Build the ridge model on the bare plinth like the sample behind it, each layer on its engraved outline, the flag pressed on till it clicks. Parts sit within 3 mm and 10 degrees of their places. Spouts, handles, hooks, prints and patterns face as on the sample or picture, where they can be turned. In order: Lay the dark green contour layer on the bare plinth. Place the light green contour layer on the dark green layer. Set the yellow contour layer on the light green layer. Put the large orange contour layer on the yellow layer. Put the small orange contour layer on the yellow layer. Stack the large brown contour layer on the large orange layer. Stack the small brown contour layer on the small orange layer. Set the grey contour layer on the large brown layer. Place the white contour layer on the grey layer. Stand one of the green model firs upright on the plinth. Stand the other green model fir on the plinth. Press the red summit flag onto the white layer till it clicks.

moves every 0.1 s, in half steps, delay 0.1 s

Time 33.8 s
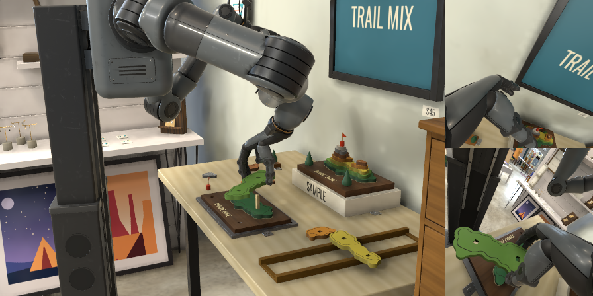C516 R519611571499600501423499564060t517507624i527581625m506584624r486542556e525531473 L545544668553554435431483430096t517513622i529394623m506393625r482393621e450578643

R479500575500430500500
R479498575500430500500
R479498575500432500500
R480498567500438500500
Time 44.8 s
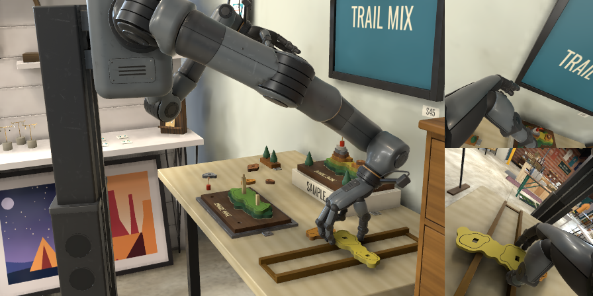C516 R567636530499600499401499488055t517509623i526579625m506583625r487540566e530540499 L545544668553554434430483430096t517513622i529394623m506393625r482393621e450578643

Rt502528495i499486498m500488497
R500498500t502528495i499484498m500486497r500500497
R500488500m500486497r500500497
R496472504i499484497e509478482
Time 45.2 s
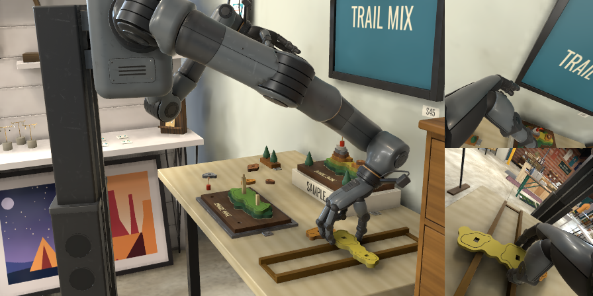C516 R567636530499600499401499488050t516513624i526579625m506581624r487540563e530540499 L545544668553554434430483430096t517513622i529394623m506393625r482393621e450578643

R483446521t503528494r500500497e513460464
R465422539500498500500
R444410564
R427414587t503529494r500501498
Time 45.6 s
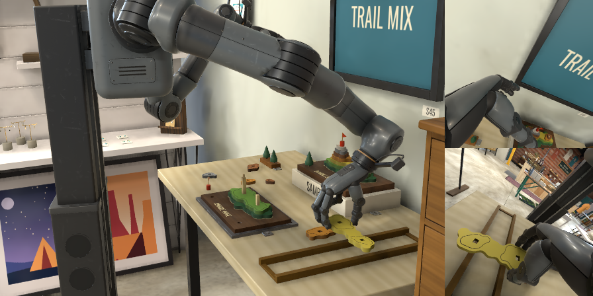C516 R564626534500600499401500487050t516513624i526578625m506581624r487540560e532533492 L545544668553554434430483430096t517513622i529394623m506393625r482393621e450578643

R417438599502498502500e508476506
R415464601e509490528
R415486603500498502500r500501499e505506542
R415496603e504516554
